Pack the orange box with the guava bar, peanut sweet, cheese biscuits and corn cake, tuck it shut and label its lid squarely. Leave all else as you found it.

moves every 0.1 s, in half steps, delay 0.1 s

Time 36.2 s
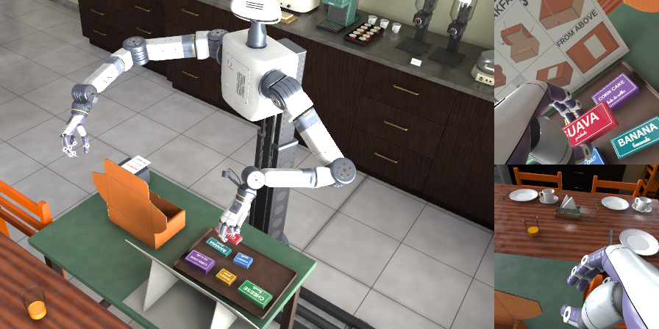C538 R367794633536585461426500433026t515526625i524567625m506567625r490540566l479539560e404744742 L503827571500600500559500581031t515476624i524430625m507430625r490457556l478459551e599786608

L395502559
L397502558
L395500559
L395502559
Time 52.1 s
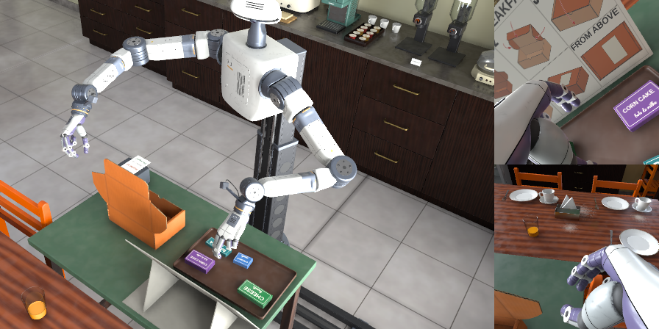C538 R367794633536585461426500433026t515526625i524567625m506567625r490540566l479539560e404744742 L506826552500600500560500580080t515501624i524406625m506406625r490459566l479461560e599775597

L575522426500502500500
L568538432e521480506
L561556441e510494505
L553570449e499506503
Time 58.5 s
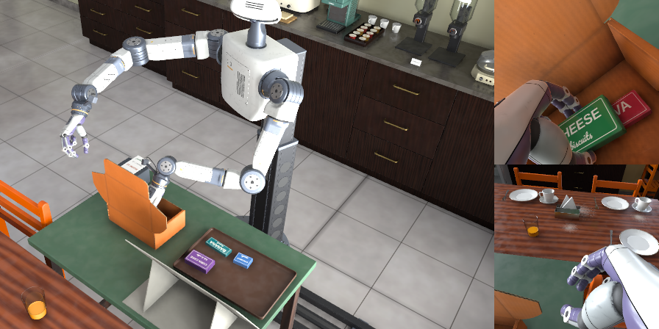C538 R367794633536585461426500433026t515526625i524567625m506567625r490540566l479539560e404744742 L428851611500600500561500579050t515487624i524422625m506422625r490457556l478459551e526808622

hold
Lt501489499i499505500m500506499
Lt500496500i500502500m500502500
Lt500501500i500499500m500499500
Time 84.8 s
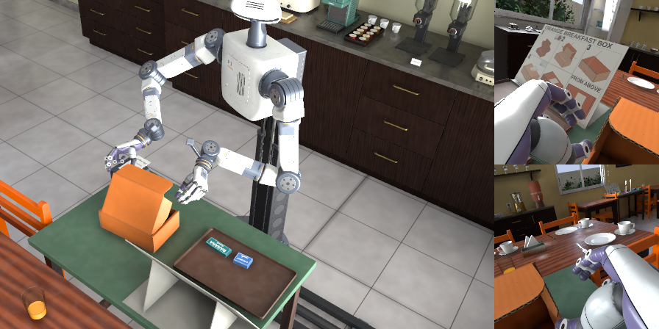C538 R400816639492560420405470487063t515509624i523587625m507586626r490540562l479539557e417778760 L461817603433558453461528588027t516474624i524431625m507432625r490461563l479461558e563815633

R476480516527480519500 L529516478498522492500i500501500e561470447
R483476512527478519500r500501501 L522516478498522494500r500499501
R489470504527478519500r500501501 L514514477498522494500r500499501
R499462492527478519500r500501501e472432486 L500514475498520494500
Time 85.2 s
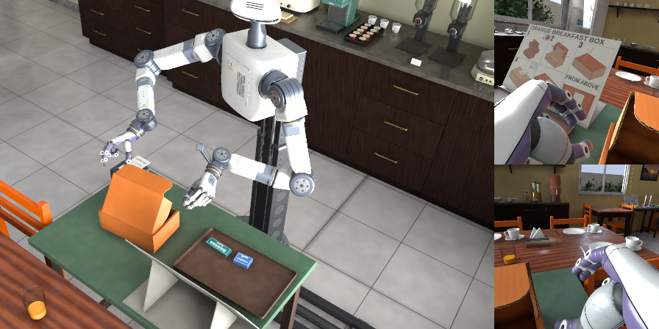C538 R396813642494572431413463468063t515508624i523586626m507586626r490540565l478539559e411768763 L467820600430560462476531592026t515473624i524433625m507432625r490460565l479461560e575809624

R508456480527478519500 L490512474498518494500
R518450471527478519500 L481510473497516497500
R523448467529480518500 L476508470497516497500
R524446465529480518500 L472508471499516496500
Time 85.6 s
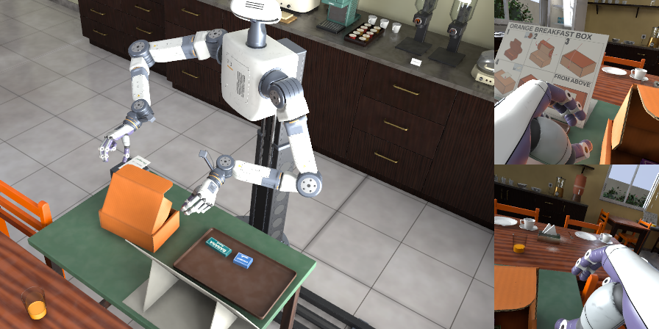C538 R397805640494583445424460449063t515508624i523586626m507586626r490540566l478539559e406755759 L465823595427562470489533594026t515473624i524433625m507432625r490460566l479461560e579804617

R530448461527478519500e484424444 L470508472498516494500
R535454457527478519500e490426436 L469508470498516494500
R542462453527478519500e496430423 L469508468498518494500
R550476446529478518500e502442413 L466510467499520496500
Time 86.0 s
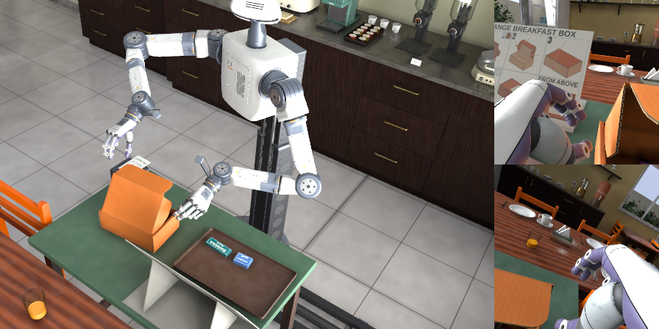C538 R402795633489591460438462431063t515508624i523586626m507586626r490540566l478539559e403740748 L459825589426564477501535594026t515473624i524433625m507432625r490460566l479461560e577801611

R560490439527478519500e510450406 L464510465498520494500
R568500432527478519500e521460388 L463510464498520494500
R573508428528480521500e530466383 L461510462496522495500
R577510425528480521500e540468382 L461512462496522495500
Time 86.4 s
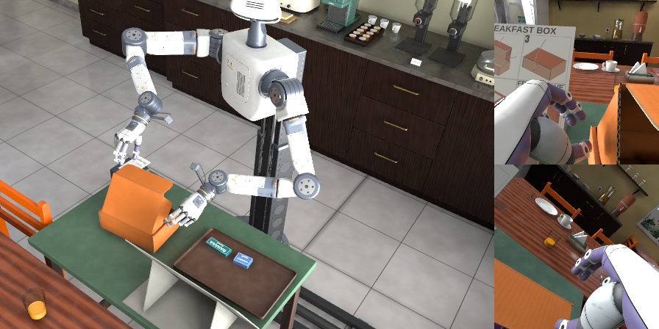C538 R413792622482595475454470417063t515508624i523586626m507586626r490540566l478539559e405730730 L452827583426566486514536592026t515473624i524433625m507432625r490460566l479461560e573797604

R568510436524482515500 L469510468498518494500
R539504464513488508500 L481504481499510496500
hold
R499500504
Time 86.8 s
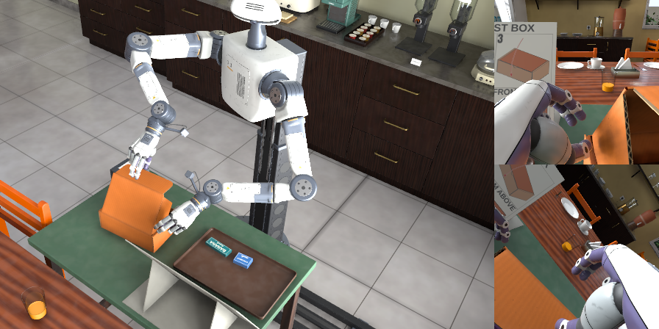C538 R426794610474596488467479408063t515508624i523586626m507586626r490540566l478539559e412725711 L446829577427568494527536589026t515473624i524433625m507432625r490460566l479461560e569795598

hold
hold
hold
L504500499
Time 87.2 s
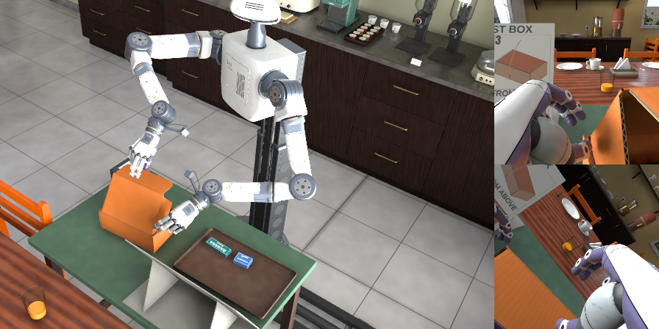C538 R425794610474596487468479408063t515508624i523586626m507586626r490540566l478539559e412725711 L445829577427568494527537589026t515473624i524433625m507432625r490460566l479461560e569795598

R499500498
hold
L500500500
hold
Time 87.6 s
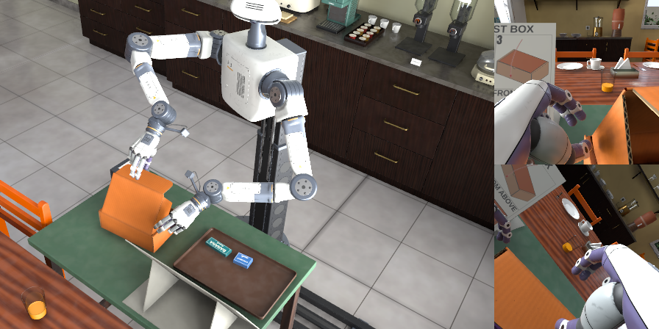C538 R426794610474596487467479408063t515508624i523586626m507586626r490540566l478539559e412726710 L446829577427568494527537589026t515473624i524433625m507432625r490460566l479461560e570795598

hold
R503518503 L495514504e492500513
R504536507 L488528508
R502542506 L487536511
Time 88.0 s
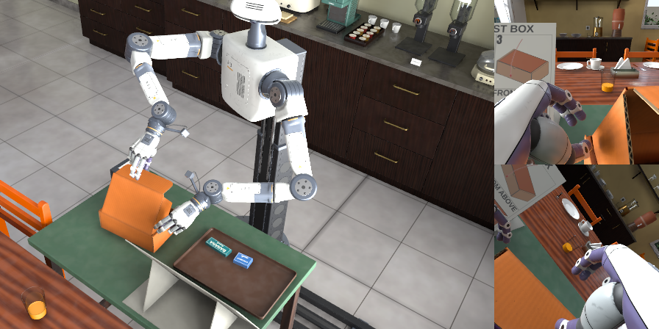C538 R426795610474596487467479408063t515508624i523586626m507586626r490540566l478539559e412726710 L446829577427568494527537589026t515473624i524433625m507432625r490460566l479461560e569795599

R499540503 L490534507
R500544500 L495522504
R503556501e504534492 Lt498504501
R500568500e505536490 L499514498t496507502
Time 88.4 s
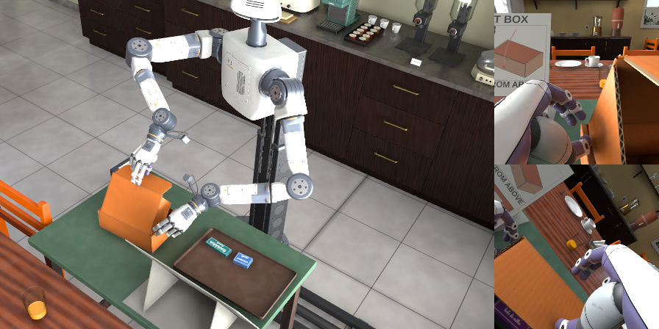C538 R426803611474596487467479408062t515508624i523586626m507586626r490540566l478539559e412732710 L444834579427568494527537589020t518468623i524433625m507432625r490460566l479461560e567797602

R494570496e507544489 Lt495509502e497500499
R491572490498502501500e508554493 Lt494511502
R489566485493500504500e511560494 Lt492513502
R494564496482500508500t500501500e506570511 Lt492513502
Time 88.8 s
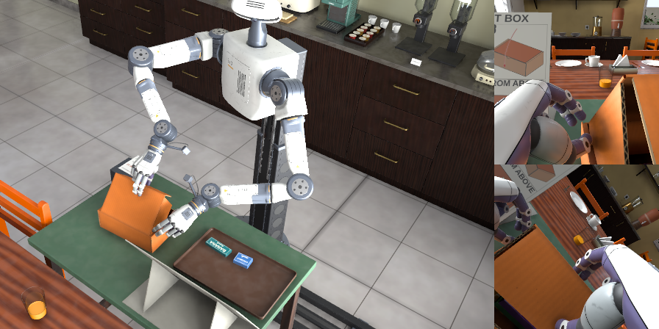C538 R426816611474596487467479408063t515508624i523586626m507586626r490540566l478539559e413740708 L444834578427568494527537589020t519468623i524433625m507432625r490460566l479461560e567797602

R499556509472502511500 Lt491514502
R501552516466504511500r500500501 Lt490515502
R502544518466504511500t500504501 Lt489516502
R506522532481502506500 Lt489517502
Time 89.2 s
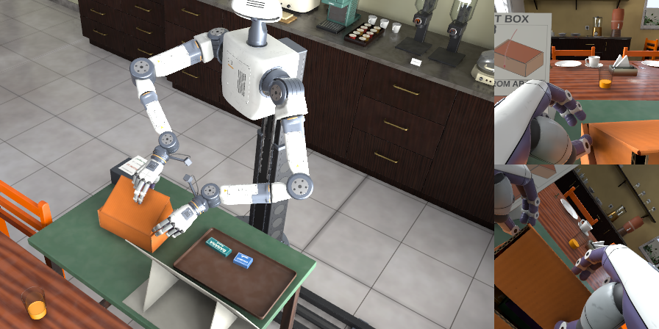C538 R426826611468591473468463413065t515506624i523586626m507586626r490541565l478539559e414754712 L444834578427568494527537589021t519468623i524433625m507432625r490460566l479461560e567797602

R509504548498498501500t499505501r500499501e484500537 Lt489518502
R510502551510496497500t498505500 Lt488518502
R513518548513496496500t500503500i500496500m499497499r500500499 Lt488519501
R512538536511498496500t501503499i500493500m499495499r500500498l501500498 Lt487519501
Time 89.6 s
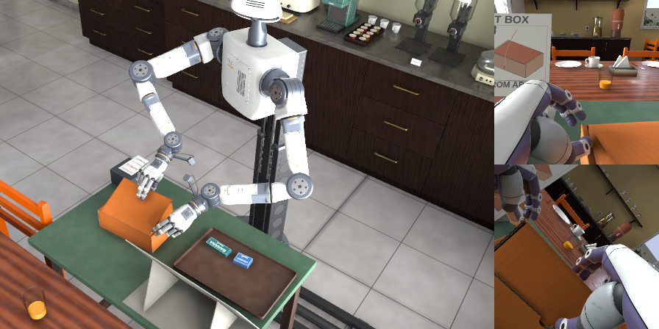C538 R428828619466588468469457415063t515510625i523590625m507587626r490540567l478539559e412758719 L444834578426568494526537589022t518470624i524433625m507432625r490460566l479461560e567797602

R509548522t501503499i500493500m500495499r500500497 Lt487520501
R506554511504500499500t500497499i500498500m500502500r500500501l500500501e510528499 Lt487521501
R504552507e511526496 Lt486521500
R501534502t500496500 Lt486522500
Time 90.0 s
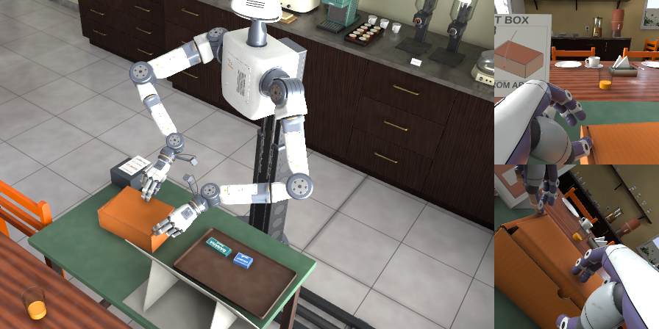C538 R430837625468590472469462413057t515512624i523586625m506582625r490540565l479539558e413762721 L444834578426567494526537589023t517470624i524433625m507432625r490460566l479461560e567797602

Ri501498500 Lt486522500
R497510499 Lt490521500
Ri501495500 L497518503t490521500
Lt491522500
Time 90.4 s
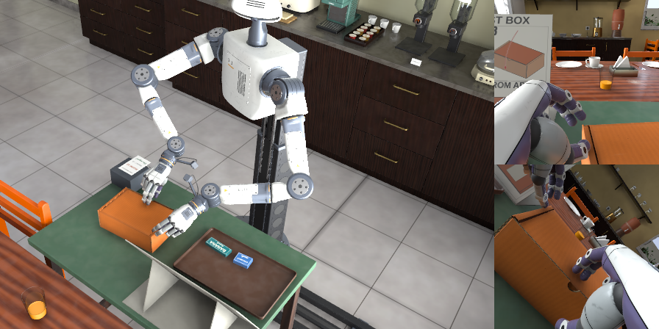C538 R431840626467590472469462413064t515508624i523588625m506586625r490540566l478539560e414764721 L444834578426567494526537589025t513472624i524433625m507432625r490460566l479461560e567797602

R497492499t500513500i501486500m500488500 L497502503
R497462499 L497472503t492522501
R498448520496502501500t500512500i500487500m500488500e480470523 L495454504498506494500t494520501
R497456558485504505500t500509500i500489500m500490500e479490557 L491454505491514492500t499511500
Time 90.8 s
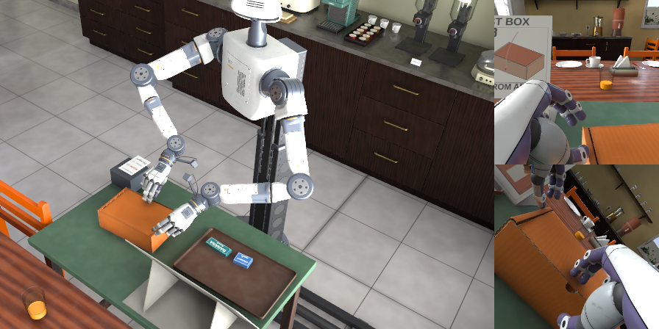C538 R431838626468591472469462413045t515518624i524578625m506576625r490540566l478539560e413763722 L444832578427568494527536589035t507483624i524433625m507432625r490460566l479461560e567796601

R500480597475504508500t499500500i500499500m500499500r500500499e484518593 L489468506487520492500t506490501
R499494616467506509500t500507499i499496500m500497499r500500498l501500498e493534614 L486480509484524490500t509483500
R499500622465506509500t500503500i500496500m500497500r499500500l501500500e503536619 L483488506484524488500t507484499
R498504625465506509500i500496500r500500501e511534620 L484492503483526487500t504490499
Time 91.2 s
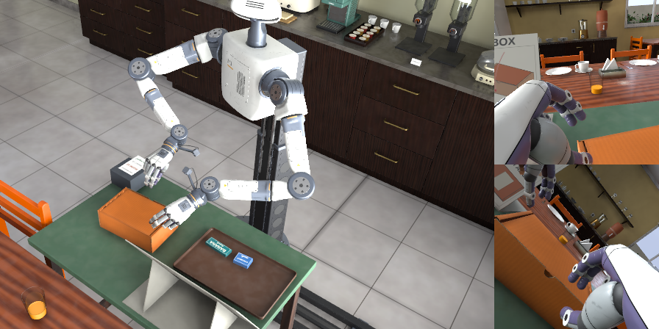C538 R430831641463584460469449420032t515524624i524571625m506570625r490540566l479539559e410764737 L442825579431572497539541582036t511484625i524433625m507432625r490460566l479461560e567790594

R500504624464506512500t500501500i500499500m500499500r500500501l500500501e519532618 L484492503485526486500
R500504624464506512500t501510498i499496499m500496499r500501498l500500498e531534622 L485492505485526486500
R501506626464506512500t500502500i500499500m500499500r500500499l500500499e539532620 L485492505483526487500
R498506625465506509500t500506498i500496499m500496499r500500498l500500498e547526615 L485492505484526488500
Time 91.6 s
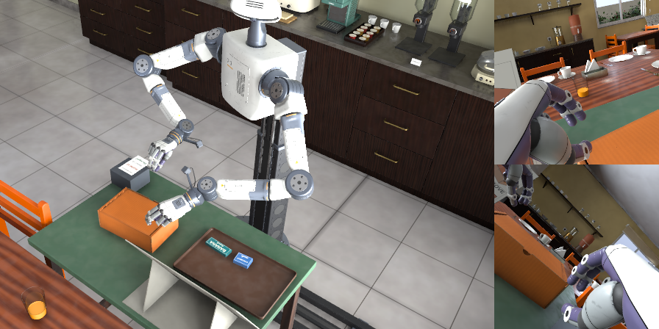C538 R430831664456570444470429436022t515530624i523566625m506566625r490540566l479539559e413770761 L439824580438578501557545569027t515474624i524433625m507432625r490460566l479461560e564783588

R492512612465506509500t499495501i500501501m500502501r500500501l500500501 L485494505486524488500
R478522593470506510500 L487496504486522490500
R465534574473504509500 L489498504489520491500
R453544555477504507500 L489500504491518490500
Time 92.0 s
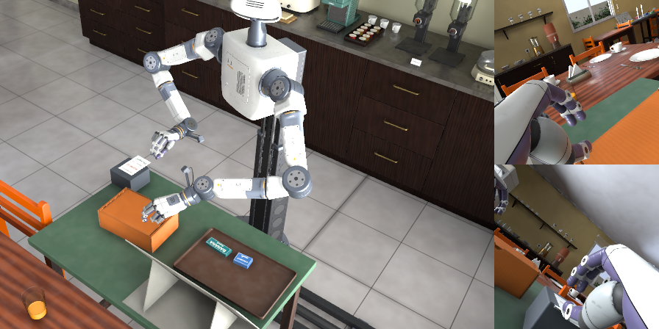C538 R428833686449553432473415455021t515529624i523566625m506566625r490540565l479539559e420774779 L436822581444583502571546554026t515474624i524433625m507432625r490460566l479461560e561777583

R459538536483504506500 L490500503494512494500
R476522516
R493506504 L500500500
hold
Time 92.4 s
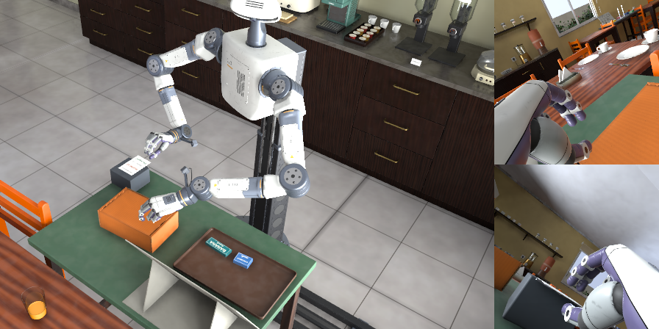C538 R420839694446542427475409466023t515528624i523566626m506566625r490540566l479539559e423778780 L434823582448586502577545545026t515474624i524433625m507432625r490460566l479461560e558773581

hold
hold
hold
R498500501 L499500503
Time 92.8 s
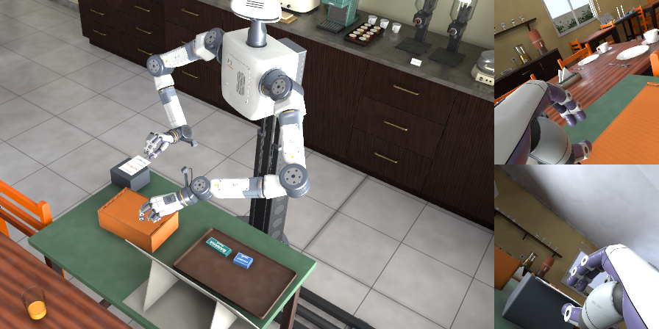C538 R420839694446542427475409466023t515528624i523566626m506566625r490540566l479539559e423778780 L435822582448585502577545545026t515474624i524433625m507432625r490460566l479461560e558773581

R499500503 L499500503
hold
hold
hold
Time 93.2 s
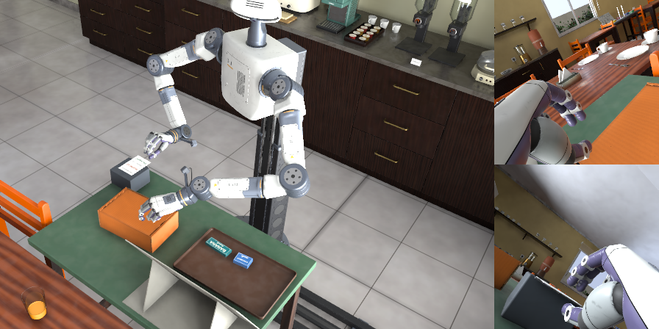C538 R420839694446542427475409466023t515528624i523566626m506566625r490540566l479539559e423777780 L434822582448585502577545545026t515474624i524433625m507432625r490460566l479461560e558773581

R489504485t500505500i500494500m500495500
R478508469500498500500e491506473
R473508462i500494500m500495500
R478506469t500504500i500494500m500495500
R488502483i500494500m500495500
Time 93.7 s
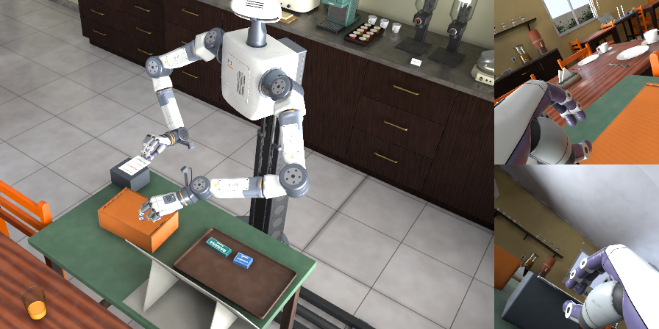C538 R416841690447542427475409466014t515532624i523560626m506561625r490540566l479539559e422778776 L434822582448585502577545545026t515474624i524433625m507432625r490460566l479461560e558774581

R496500495t500504500i500493499m500495499
Rt500504500i500494499m500495499
Rt500504500i500499499m500495500
Rt500504500
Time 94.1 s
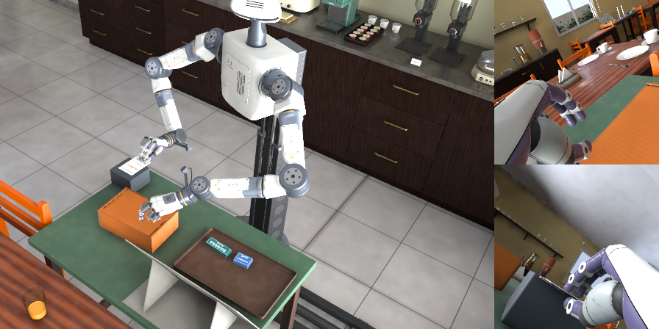C538 R415841687446542427475409466003t515537624i524554626m506555625r490540566l479539559e422778775 L434822582448585502577546545026t515474624i524433625m507432625r490460566l479461560e558773581

Rt500504500m500501500
Rt500503499i499497500m500498499
R504494505501500497500t501509496i499494498m500494497r500500498l500500499 Lt500512500i500488500m500488501
R511482513505500496500t502514494i498491497m500491496r500500497l501500497 Lt500518500i500482500m500482501
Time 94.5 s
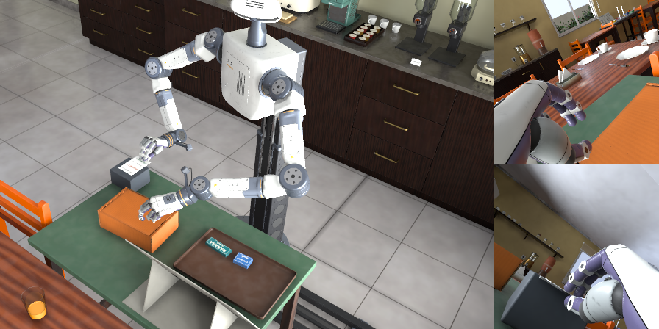C538 R415841688446542427475409466001t515539625i524555626m506555626r490540566l479539559e422778775 L434822582448585502577546545026t515474624i524433625m507432625r490460566l479461560e558774581

R519468525508500493500t502516494m499491496r500500497 Lm500485500
R528454535512500492500i498491497r500500497l501501497
R523440526508500493500r500500497
R516432505505500496500r500500497l500500498e492454534
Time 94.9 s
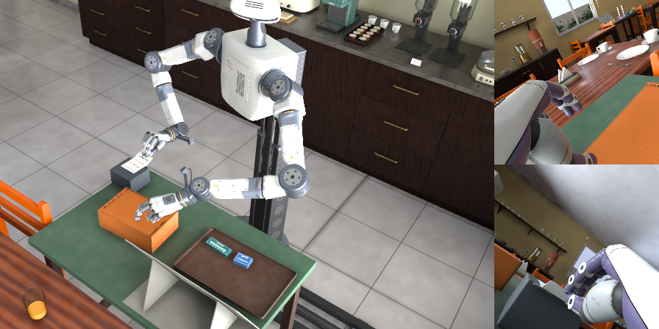C538 R418835691448548429472412461000t515542623i523552625m506552625r490540562l479540556e421773782 L434823582448585502577545545061t515491624i524415625m507415625r490460566l479461560e558774581

R510432478500498500500r500500497l500500498e490466514
R504434453495498504500l500500498e487482492
R502446428491498505500t501514495r500501498l500501498e485504467
R502464409493496504500e481520441
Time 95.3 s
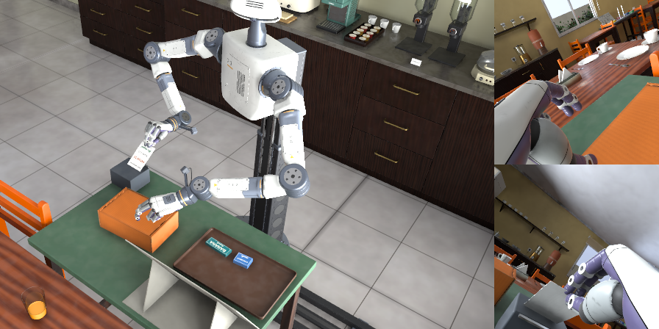C538 R420822689449549430471413460000t515541623i523552625m506552625r490540559l479540553e419766785 L434823582448585502577545545062t515491624i524415625m507414625r490460566l479461560e558773581

R502484394495496504500e482530424
R499494385r499501499l500501499e484534413
R499498380498498501500e489534407
R500498382498496501500e493530408
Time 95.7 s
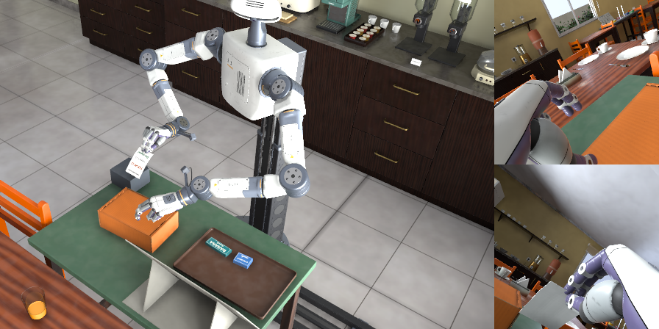C538 R420817669449545427474411463000t515541624i523552625m506552625r490541557l478541552e416771771 L434822582448585502577546545062t515491624i524415625m507414625r490460566l479461560e558773581

R501498384r500501499e497526406
R499498385499496503500e502522407
R500498382e507520405
R500498382498496501500e511516404
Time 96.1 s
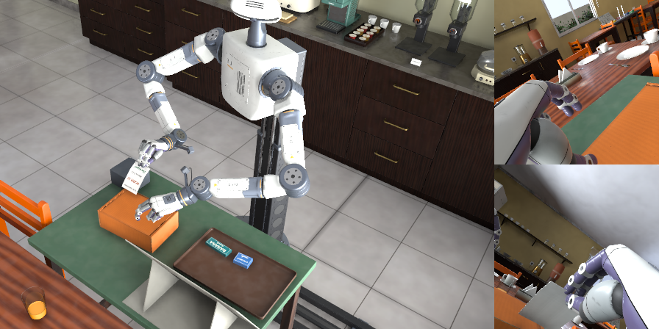C538 R421817645450544425476410463000t515541624i523552625m506552625r490542556l478542551e415777752 L434822582448585502577546545062t515491624i524415625m507414625r490460566l479461560e558774581

R502498382e517514402
R500498382498498501500e522512405
R500498408498498501500e522508424
R499498452
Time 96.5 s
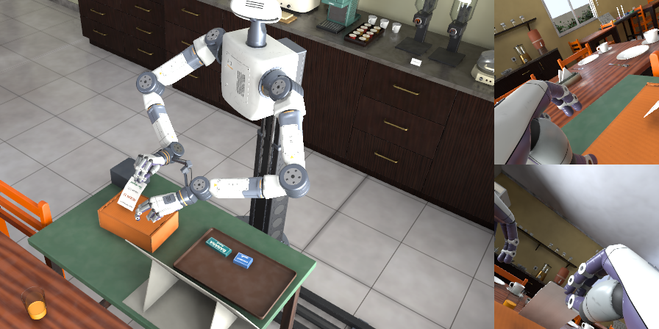C538 R421817621452543424477410464000t515541624i523552625m506552625r490542556l478542551e419780733 L434822582448585502577545545062t515491624i524415625m507414625r490460566l479461560e558774581

hold
hold
Rt500513495i498492496m500494497r500501499
hold
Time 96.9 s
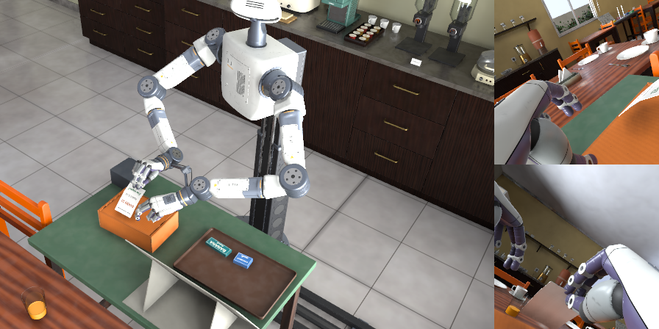C538 R421816615452542423477409464000t515541624i523552625m506552625r490542556l478542551e420780728 L434822582448585502577546545062t515491624i524415625m507414625r490460566l479461560e558774581

hold
R502502499
hold
L500500500
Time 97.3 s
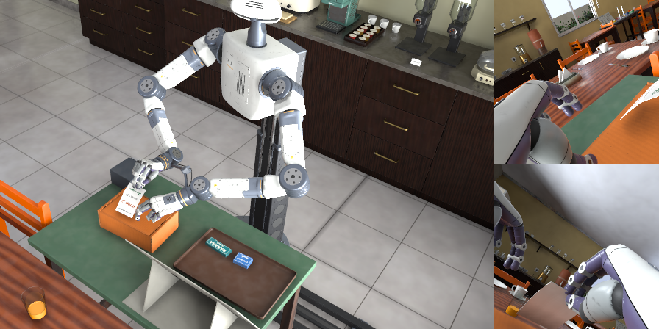C538 R421816615452542423477409464000t515541624i523552625m506552625r490543556l478542551e420780728 L434823582448585502577545545062t515491624i524415625m507414625r490460566l479461560e558774581

hold
hold
R499522498501500502500
R497542499
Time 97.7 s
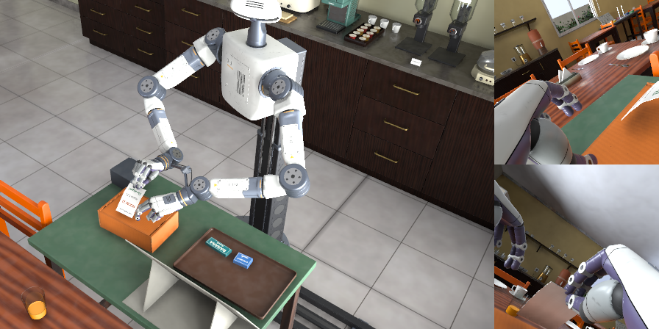C538 R421817615452542423477409464000t515541624i523552625m506552625r490543556l478542551e420780728 L434823582448585502577546545062t515491624i524415625m507414625r490460566l479461560e558774581

R501552504
R505546509
R508540512
R508532512e510512497
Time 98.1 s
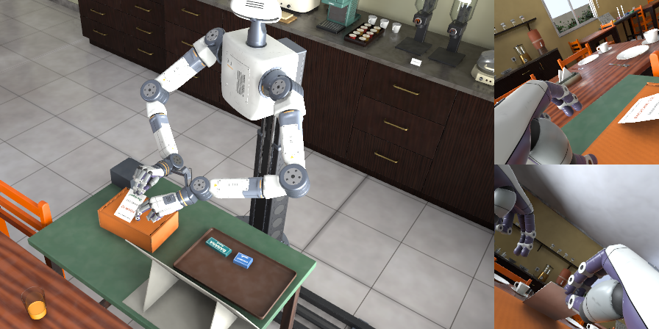C538 R421825616452542423478409464000t515541624i523552625m506552625r490543556l478542551e424784727 L434823582448585502577545545062t515491624i524415625m507414625r490460566l479461560e558774581

R506526513
R506518511498500501500
R504512507
hold
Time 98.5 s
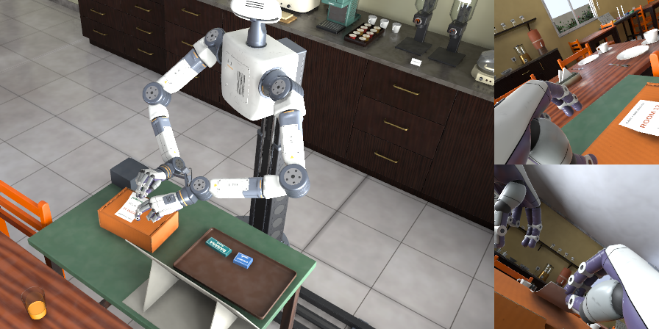C538 R423831618452542423478409465000t515541624i523552625m506552625r490543556l478542551e426787727 L434823582448585502577545545062t515491624i524415625m507414625r490460566l479461560e558774581

hold
hold
hold
hold
R498498501
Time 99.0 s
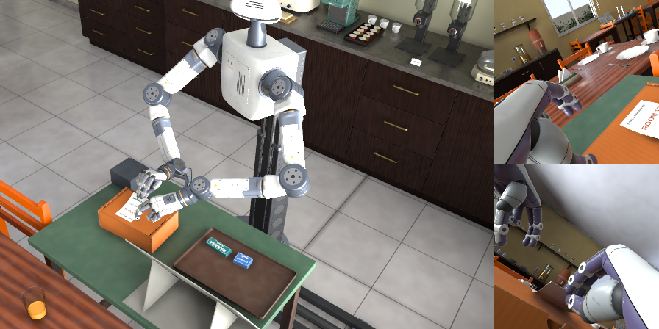C538 R423831618452541423478409465000t515541624i523552625m506552625r490543556l478542551e426787727 L434823582448585502577546545062t515491624i524415625m507414625r490460566l479461560e558774581

hold
hold
hold
L461502517497502499500
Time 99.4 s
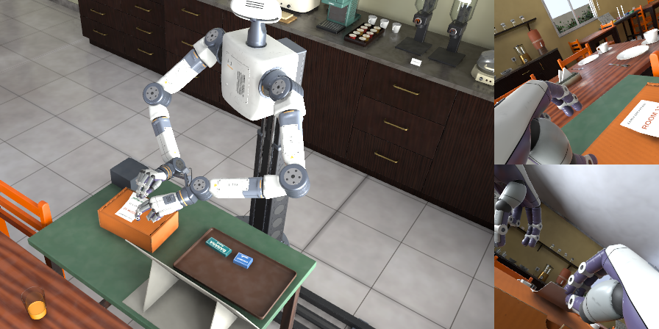C538 R423831618452541423478409465000t515541624i523552625m506552625r490543556l478542551e426787727 L434823582448585502577545545062t515491624i524415625m507414625r490460566l479461560e558774581

L423504535
L396506550e399526520
L398508548500502500500
L407506543
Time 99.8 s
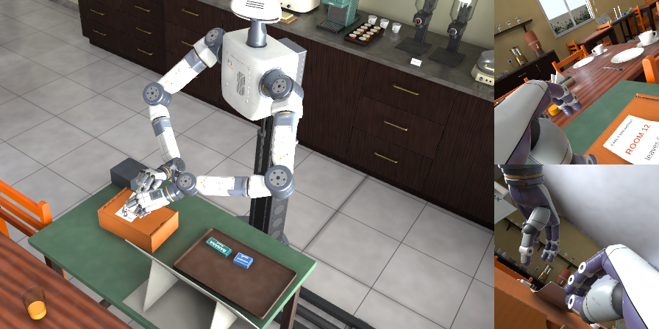C538 R423831618452541423478409465000t515541624i523552625m506552625r490543556l478542551e426787727 L419824589449586502578545544062t515491624i524415625m507414625r490460566l479461560e546777583

L422510538500502500500
L448514527
L473520515
L493526504
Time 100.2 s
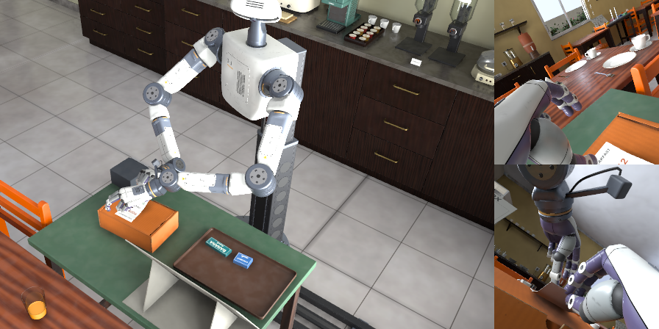C538 R423831618452541423478409465000t515541624i523552625m506552625r490543556l478542551e426787727 L406826595449586503578545543062t515491624i524415625m507414625r490460566l479461560e530781588

L498528501
L500532500
L500532500
L502528499
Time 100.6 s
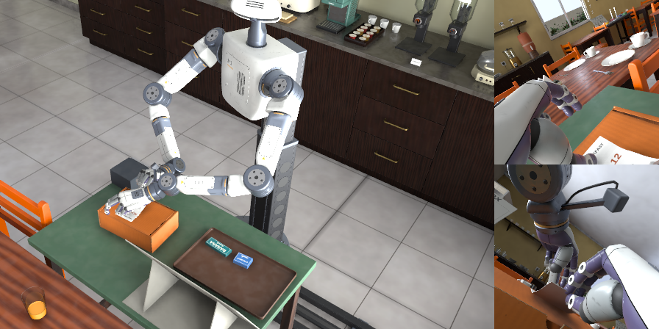C538 R423831618452541423478409465000t515541624i523552625m506552625r490543556l478542551e426787727 L405830596448586503578546542061t515490624i524415625m507414625r490460566l479461560e529784591

hold
R500502500500500500500 Lt499505500
L497522497t499507500
Lt498507501
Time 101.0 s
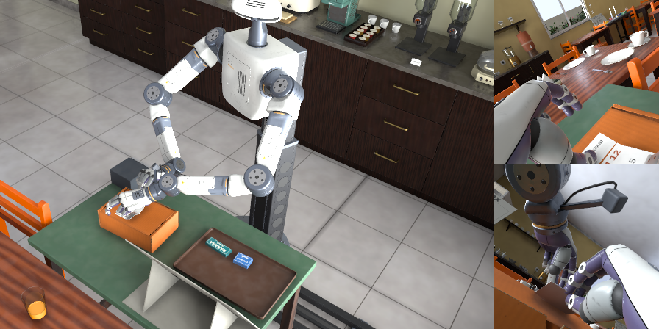C538 R423831618451541423479409465000t515541624i523552625m506552625r490543556l478542551e426787727 L406831596449586503579545543058t516487624i524415625m507414625r490460566l479461560e529784591

Rt500506498i499496499m500497499 Lt498508501
Rt500501500i500499500m500499500 Lt497509501
R498500501502500499500t500498500i500502500m500502500 Lt497510500
Rt500496500i500504500m500504500 Lt497511500
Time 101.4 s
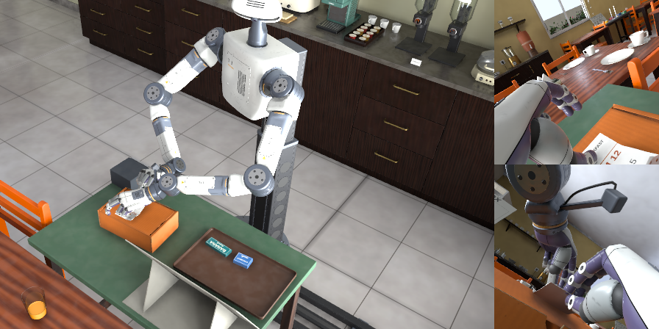C538 R423831619451541423479409465000t515540624i524552625m506552626r490543556l478542551e426787727 L406831596449586503579545543058t516488624i524415625m507414625r490460566l479461560e529784591

R497500499503500497500t500491500i500510500m500511500r500499502l500499501
Rt500490500r500496503l500500503 Lt497512500
R497500499t500492499i500506500r500499505l500499504 Lt496513500
R498500501502500499500t500495499r500499504 Lt496513499
